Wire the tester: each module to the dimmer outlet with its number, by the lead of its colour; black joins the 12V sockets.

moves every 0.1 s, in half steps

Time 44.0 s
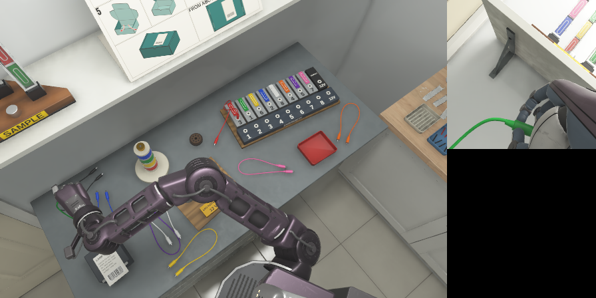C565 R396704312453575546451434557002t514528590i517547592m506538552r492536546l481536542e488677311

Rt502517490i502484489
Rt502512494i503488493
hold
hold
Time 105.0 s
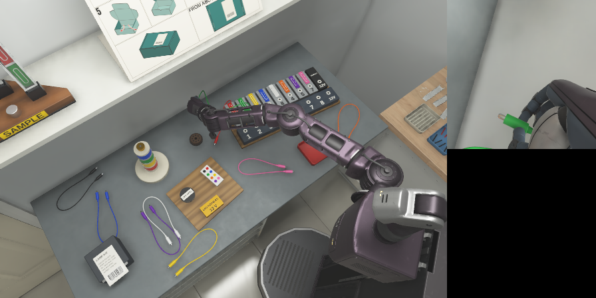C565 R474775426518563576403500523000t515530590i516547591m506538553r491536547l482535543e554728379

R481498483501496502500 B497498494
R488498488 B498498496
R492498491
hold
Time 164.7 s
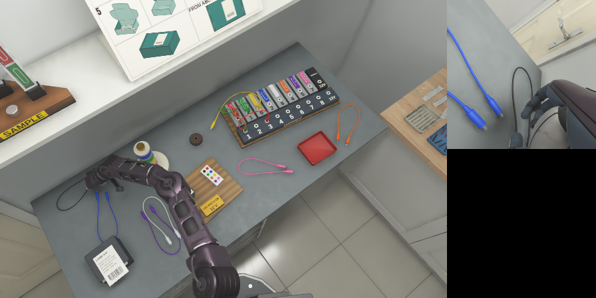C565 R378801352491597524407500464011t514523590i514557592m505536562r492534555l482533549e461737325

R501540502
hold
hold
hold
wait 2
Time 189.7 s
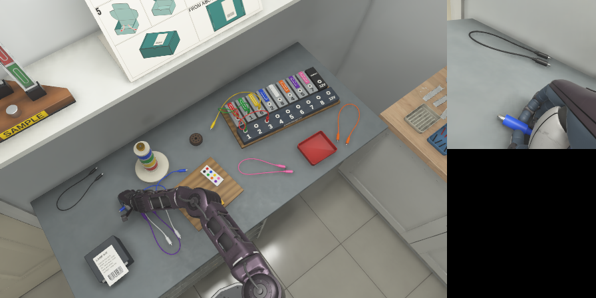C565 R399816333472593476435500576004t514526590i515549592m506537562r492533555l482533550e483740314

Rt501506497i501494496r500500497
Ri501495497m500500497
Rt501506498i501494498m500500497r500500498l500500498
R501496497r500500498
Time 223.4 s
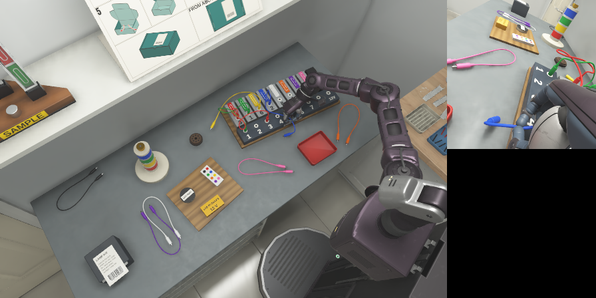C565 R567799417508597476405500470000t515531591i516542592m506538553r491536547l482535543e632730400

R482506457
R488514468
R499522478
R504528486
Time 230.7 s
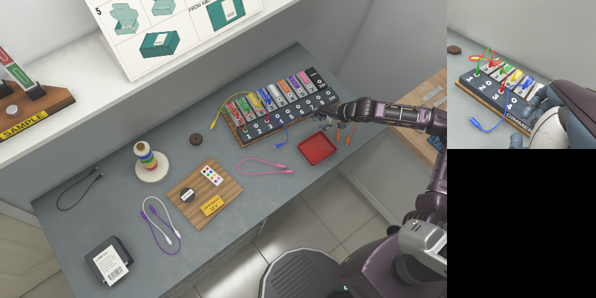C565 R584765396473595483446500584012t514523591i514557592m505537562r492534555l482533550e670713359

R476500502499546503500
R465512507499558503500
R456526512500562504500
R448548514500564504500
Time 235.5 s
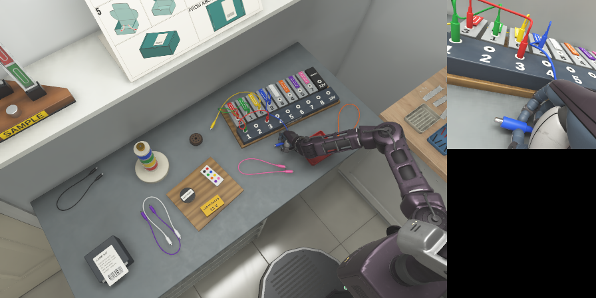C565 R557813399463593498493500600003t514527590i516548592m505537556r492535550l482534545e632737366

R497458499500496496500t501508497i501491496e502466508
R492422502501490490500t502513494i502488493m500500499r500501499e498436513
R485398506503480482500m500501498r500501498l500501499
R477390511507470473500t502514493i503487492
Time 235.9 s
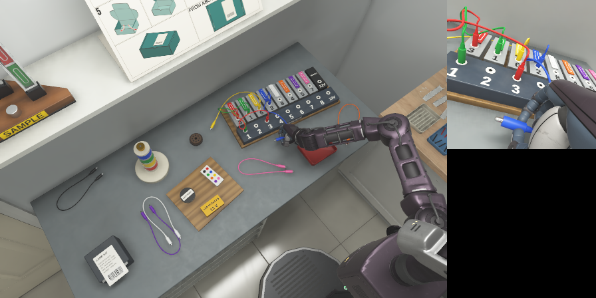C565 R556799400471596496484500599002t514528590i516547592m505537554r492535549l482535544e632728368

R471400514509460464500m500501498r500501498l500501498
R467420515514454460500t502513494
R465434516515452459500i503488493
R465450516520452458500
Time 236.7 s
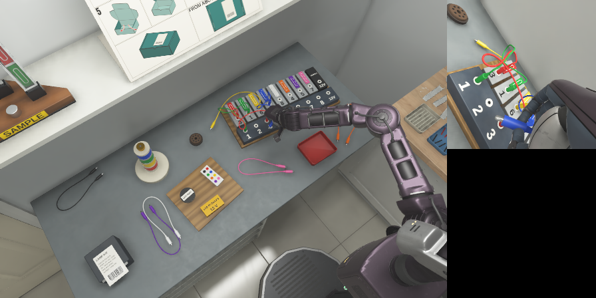C565 R545779407518597519431499572002t515528590i515547592m505538553r492536547l482535543e615709366

R470480513536452470500t502517490i504484489
R470482513538450473500t502520488i504482487e481502495
R469486511539450475500t503522486i505480484e486508496
R472490512541452479500t504524484i505478482
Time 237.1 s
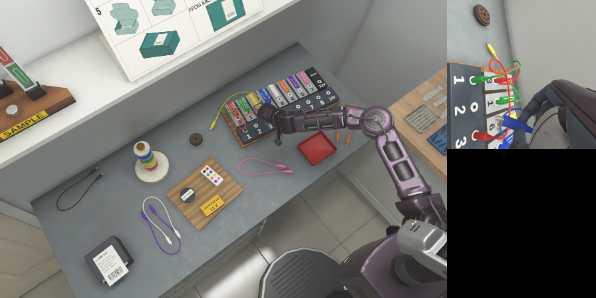C565 R540775411524585548411499546001t514529590i516547592m505538553r492536547l482535543e610710365

R474492511540452481500t505524483i506478481e498514501
R477494511542452485500e507522505
R478496513544452488500t504522485i505479484e513526506
R476498514544452493500t504524483i506478481e517530506
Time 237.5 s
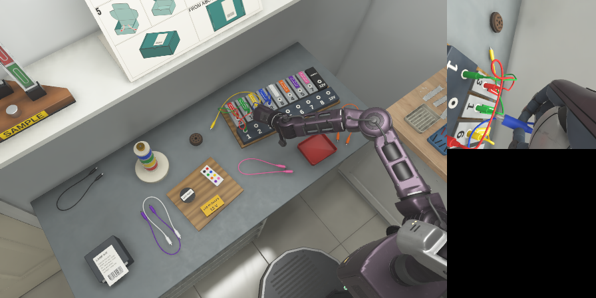C565 R535774415512565575401499516000t514529590i516547592m505538553r492536547l482535543e611713366

R476502514545452497500e520536507
R479508515544454500500
R480520514540458502500
R486548508531468501500
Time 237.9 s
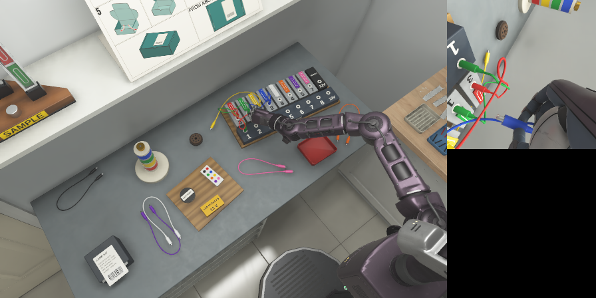C565 R530776419489543589401500487000t514529590i516547591m505538553r492536547l482535543e614721367

R491570505520478502500
R496582500510488501500
R497578499t504520486i505480485m500500499r499500499
R498558497t503517490i504483489
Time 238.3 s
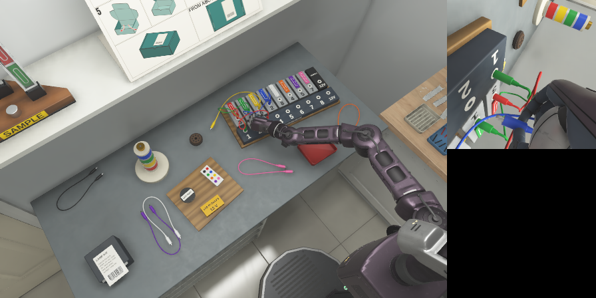C565 R529790420482538591402500480001t514529590i516547592m505538552r491536547l482535543e614737364

R500536496t502512493i503487492r500501499l500500499
R500514496t502512494i503488493
hold
hold
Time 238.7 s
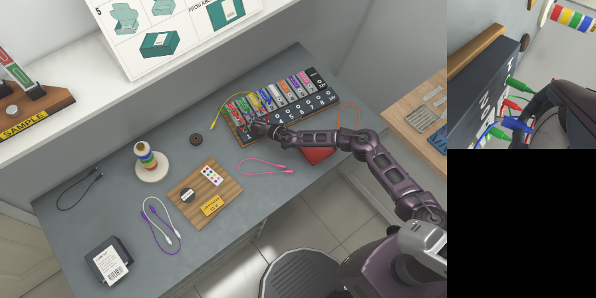C565 R529794419482538591402500480002t514528590i515547592m505538552r492537546l481535542e614742363

hold
R501498497499500505500
R503500498498500513500
R505502497497500515500
R507500496497500515500
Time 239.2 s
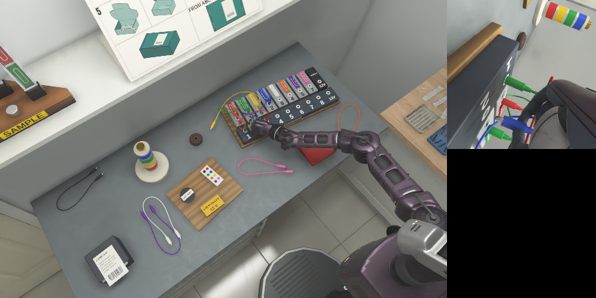C565 R530794420479538590402494480002t514528590i515547592m505538552r492537546l481535542e615745362

R505498497499500510500
hold
R499498498
hold
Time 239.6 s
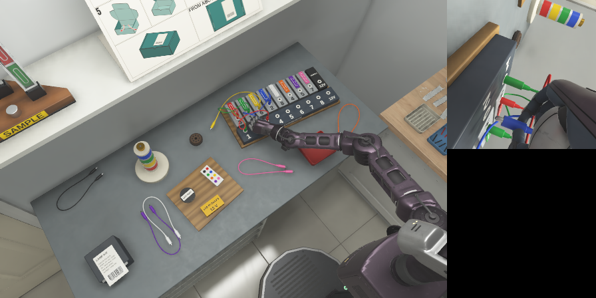C565 R531794420478537590402490480002t514528590i515547592m505538552r492537546l481535542e617747361

hold
R498502497
R497506495
R499510494
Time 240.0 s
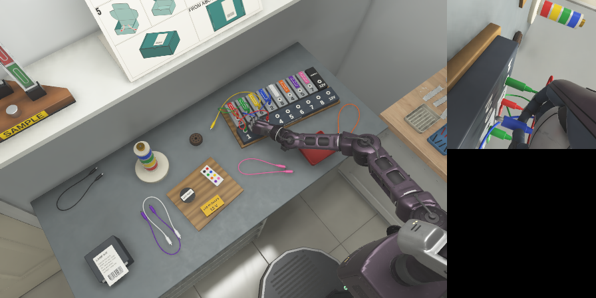C565 R530795419478537590403490480002t514528590i515547592m505538552r492537546l481535542e617748361

R501512495
R501510497
R497506499e493502500
R497504499
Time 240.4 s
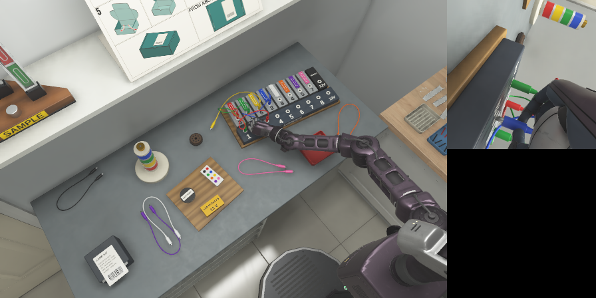C565 R530797419478537590403490480002t514528590i515547592m505538552r492537546l481535542e616749360

R498504497
hold
Rt502514493i503487491m500500501r500499501l500500501
R501502497t503516491i504485489
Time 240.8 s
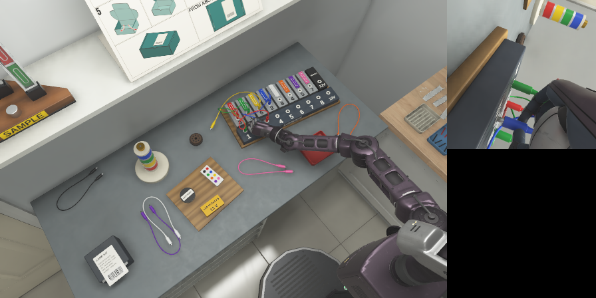C565 R530797419478537590403490480002t514528590i515547592m505538552r492536547l481535542e616749360

Rt503519489i504483487
Rt504521487i505481485
R501502497t505524484i505479482
R502504496t505525483i505478481
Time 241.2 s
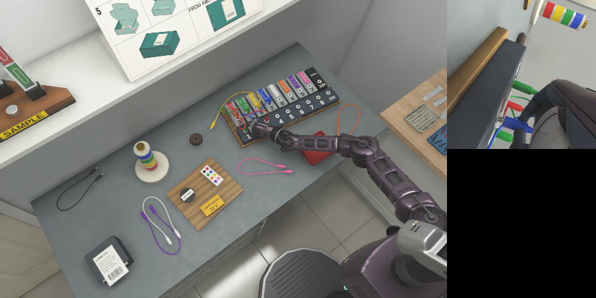C565 R530797419478537590403490480001t513529590i516546591m505538553r492536547l481535543e616749360

R506506494
R506506494i505478482
R509508495
R508512498
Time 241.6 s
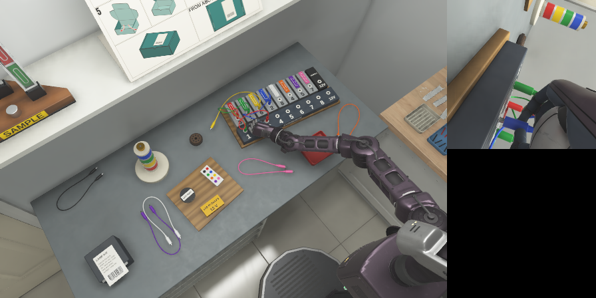C565 R531798419478537590403489480000t513530590i516547591m505538553r492536547l481535543e616750360

R508516498
R509520499
R509522499
R508522502
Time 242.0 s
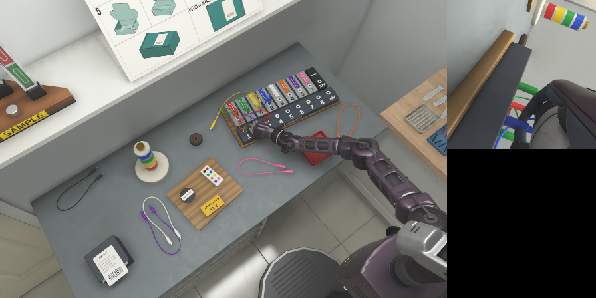C565 R531799419478537590403489480000t513530590i515547591m505538553r492536547l481535543e616751360

R507522500
hold
R506516499t507522484
R503508498
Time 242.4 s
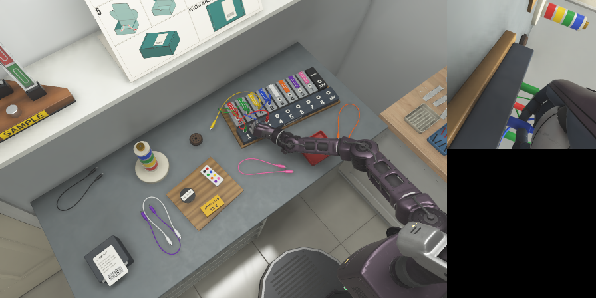C565 R531800419478537590403489480000t511531589i515548592m505538553r492536547l481535543e616752359

R503502498495500496500
R501498497488498495500
R501496497486498496500
hold
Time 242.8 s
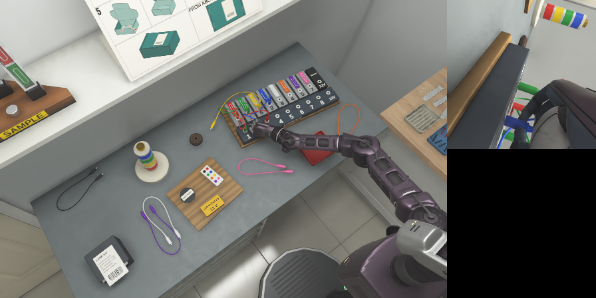C565 R531800419478543587403489480000t513530590i516547592m505538553r492536547l481535543e617750361

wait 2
Rt505518489i504481487
Rt501507497i501492497
Rt500499500i500501500
Rt500497500i500503500
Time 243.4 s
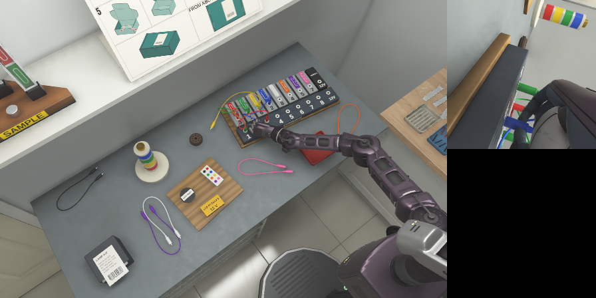C565 R531800419478543587403489480002t513529591i515549593m505538553r492536547l481535543e617749361

Rt500495499i500504499
Rt501492500i499508499m500499504r500500501l501498502
Rt501495500i499508499m500500505r500498505l500499502
Ri499504500m500500505r500499504l501499505
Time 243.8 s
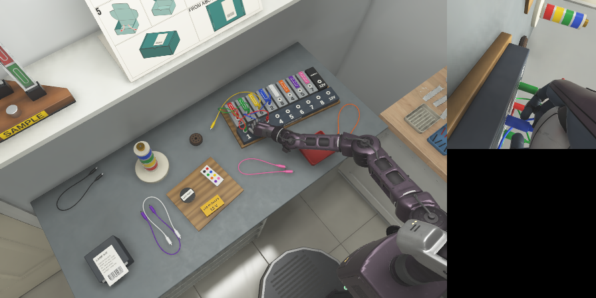C565 R532800419478543587403489480013t513522590i514557592m505537556r492535549l482534544e617749361

R498496497m500500505l500499503
Ri500498500m500499504r500498503l500500502
R499492498m500499503r500498503l500500501
R499488498i500499500l501500501
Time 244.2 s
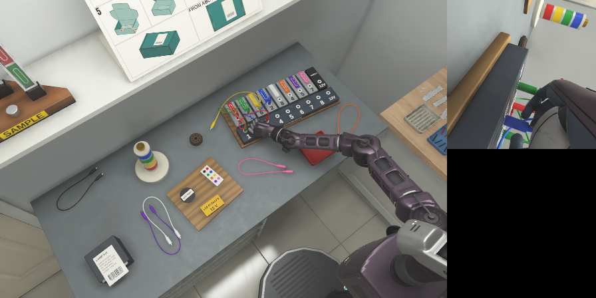C565 R532799419478543587403489480012t514522590i514557592m505537561r492533553l482533547e617749361

R499480498m500500501r500501502l501499503
R499476498l500500501
R500470496l500500501
R503466485
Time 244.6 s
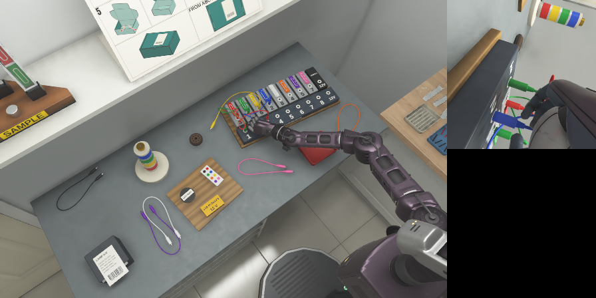C565 R531795419478543587403489480012t514522590i514557592m505536562r492534555l482533549e618745363

R506464471
R508450463e525446520
R508438463
R505436474
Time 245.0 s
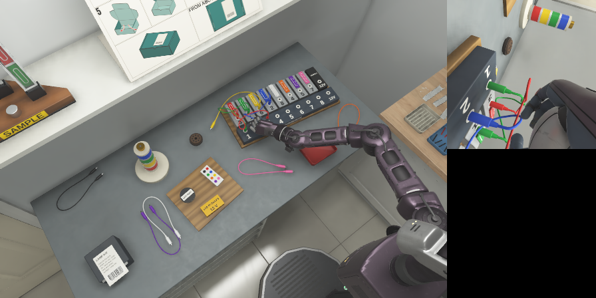C565 R533787414478543587403489480012t514522590i514557592m505536562r492534555l482533550e622736366

R505440485497500499500
R510426497495502499500
R523408500489504497500
R557416499476510495500
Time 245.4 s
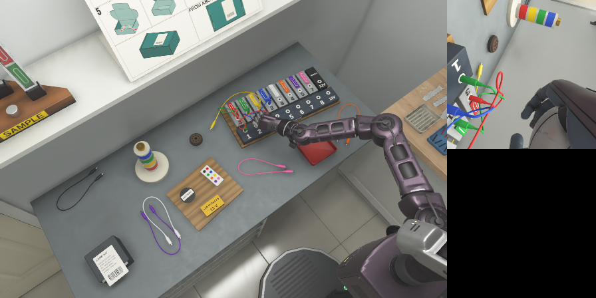C565 R535773412479546586402489482012t514522590i514557592m505536562r492534555l482533550e626725368

R594440498461516493500
R626470501448520491500
R638488503441522490500e590418484
R645502503438524492500e594436478
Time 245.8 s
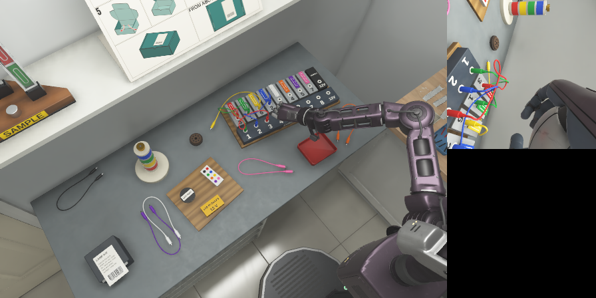C565 R556766412491570571400491496012t514522590i514557592m505536562r492534555l482533550e641708367

R642510501437524495500e577436473
R626514501443522498500e557440474
R606512503454520501500e550468478
R594514506460518503500e564518483
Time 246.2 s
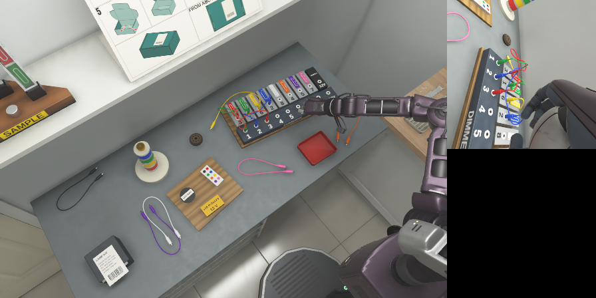C565 R580769412500591542401494512012t514522590i514557592m505536562r492534555l482533550e654698363

R605524506454518504500e590568480
R627532503446520506500e599598475
R643544502441520509500e586590468
R644554501442522511500
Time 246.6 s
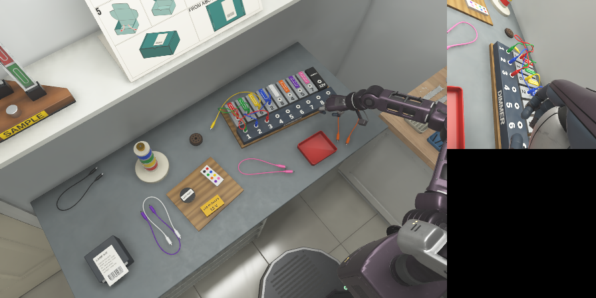C565 R603775412499599511404497526012t514522590i514557592m505536562r492534555l482533550e671713358

R631568502445520513500
R620582504450520513500
R601598503459516513500e483566507
R580606502468514509500e469582511
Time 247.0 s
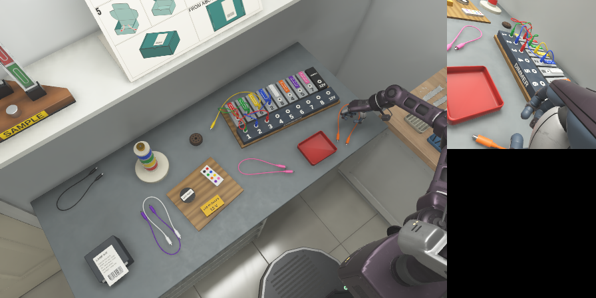C565 R626790412490597478408499539012t514522590i514557592m505536562r492534555l482533550e673723357

R553596499481510507500e467580508
R533572497488506503500e468566505
R514540496
hold
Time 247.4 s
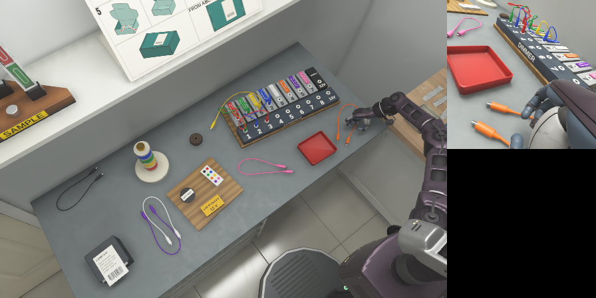C565 R634804412485594469410500543012t514522590i514557592m505536562r492534555l482533550e668735358

R500504496500500500500
R499498498
R499498498
hold
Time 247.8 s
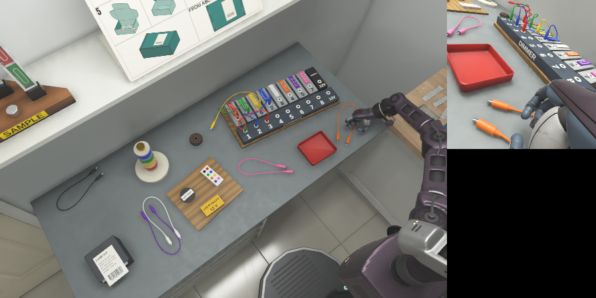C565 R634805412485594469410500543012t514522590i514557592m505536562r492534555l482533550e667736358

R495504491
R490516478498502501500
R484532465497502502500
R481544460e514524487
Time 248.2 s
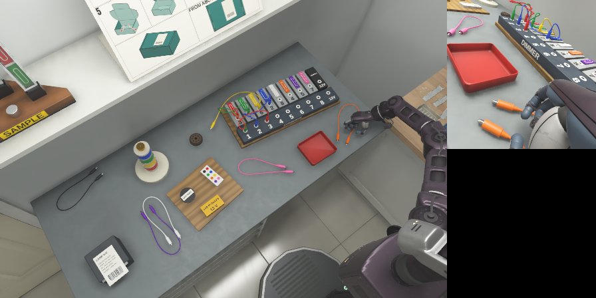C565 R632808409484593468410500544012t514522590i514557592m505536562r492534555l482533550e669736357

R482546464497500502500e507536484
R487538478
R493528488
hold
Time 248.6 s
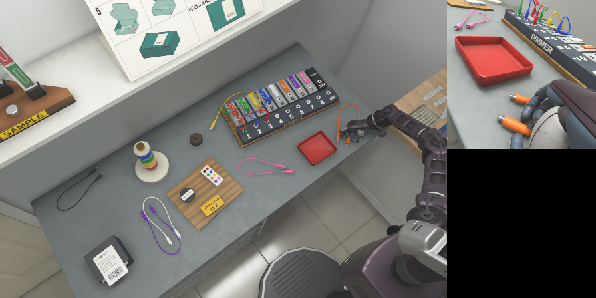C565 R630815404483593466410500544012t514522590i514557592m505536562r492534555l482533550e669742355

R499504498
hold
Rt501504500i501495500
hold
Rt501504500i501495500
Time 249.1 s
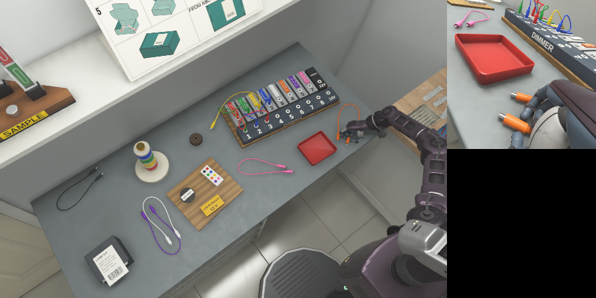C565 R630816404483593467410500544008t514525590i515553592m505536562r492534555l482533550e669742355

Ri500495500
Rt500502500i500495500
Rt499500500i500495500
Rt500499500i500499499
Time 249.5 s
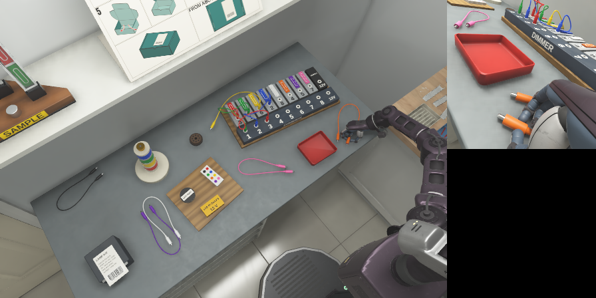C565 R630816404483593467410500544004t515526590i515548592m505536562r492534555l482533550e669742355

Rt500502499i500497498m500500499r500500499
Rt501505498i501496497m500500497r500500497l500500498
Rt501506497i501495497l501500498
Rt501507497i501494497m500500497
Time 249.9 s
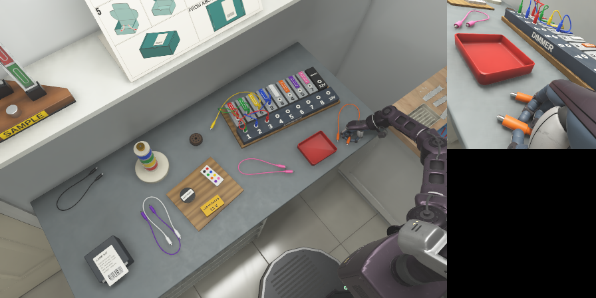C565 R630816404483593467410500544003t515527590i516547591m505536560r492534553l482533548e669742355

Ri501494498m500500497r500500498l501500498
R499496498r500500498
R499492498m500500497r500500498l500500498
R499486498i501494497r500500498l500500498
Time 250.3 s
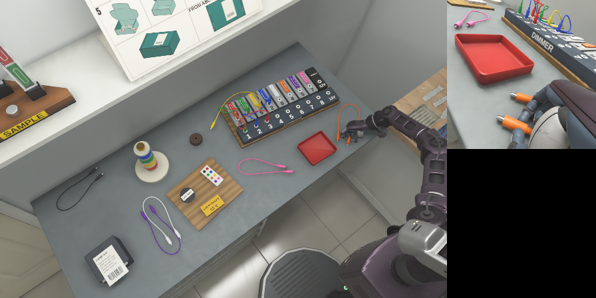C565 R630816404483593466410500544002t515528589i515547592m505537557r492534551l483533546e669742355

R499484498e507498496
R499484498m500500498r500500498l500501498e509500495
hold
hold
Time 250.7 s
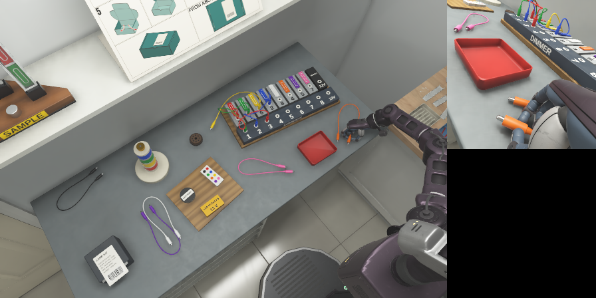C565 R630813404484593467410500544002t515528589i515547592m505537554r492534549l482534544e671741354

Rm500501499r499501499l500501499
hold
R498496497t501507498i502493496
R498484497503498498500t502515493i503486491m500500501r500501500l500500501
R497466495510496494500t503522486i505480483
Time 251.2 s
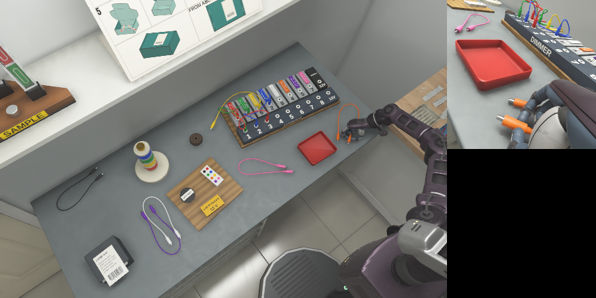C565 R630812404484593467410500543001t515528590i516547592m505537553r492535548l482535543e671741354

R494430497523490489500t503524484i504478481r500501500
R490394494536484486500t503525483i505477481m500500499r500501499l500500499
R486364496545480483500
R481356495548478483500t504524483
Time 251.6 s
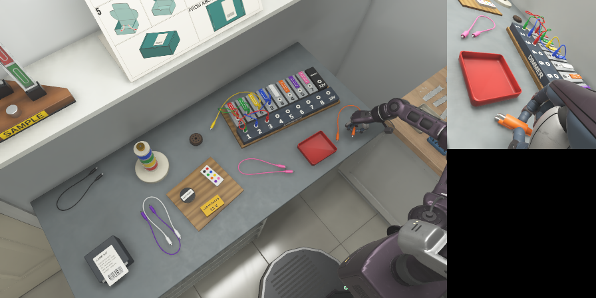C565 R629792405496599490406500534000t514529590i516547592m505537553r492536547l482535543e682729350

R472354500551478484500
R465356504552478486500
R461358509551478489500
R455360510550478490500
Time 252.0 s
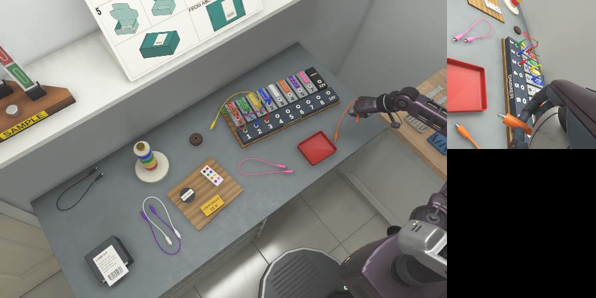C565 R623765407504597523402499520000t515529590i516547592m505537553r492536547l482535543e688721345

R457362509551478491500
R457360506553478492500
R466358501554478494500
R469356495554478497500
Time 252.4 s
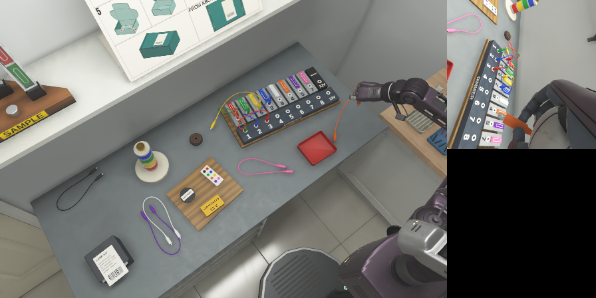C565 R616738409503583555400500506000t515529590i516547592m505537553r492536547l482535543e687718346

R473358490553478499500
R472362488554478501500
R457376481549484501500e485484511
R434398474540492502500e466484529
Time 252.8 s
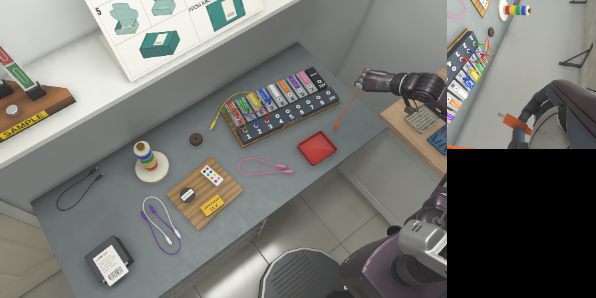C565 R609713408495561579400500494000t515529590i516547592m505537553r492536547l482535543e686716347

R401428465531500501500e444484547
R376458459522506501500e415486561
R358478455514508501500e393482567
R354488453513508502500e377478563
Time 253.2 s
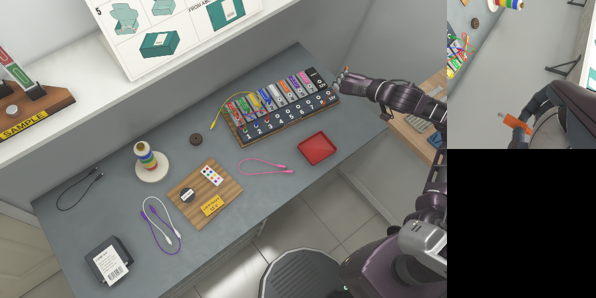C565 R587705401497550587400500497000t515529590i516547592m505537553r492536547l482535543e671713358

R353494451512508500500e379460550
R357498449512508500500e379442534
R362500451512508500500e383426517
R369504454514508501500e380426505
